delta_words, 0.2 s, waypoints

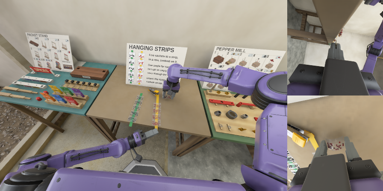R 168 510 422, 0 100 1, 99 0 -15, 49. L 67 545 192, 92 0 38, -1 -100 1, 2. Base. Camera 1307, 0 76 64, 100 0 0

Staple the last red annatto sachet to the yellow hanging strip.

R left 49 down 5 near 7 ccw 1 L right 0 tipaway 0 close 2 B500500500
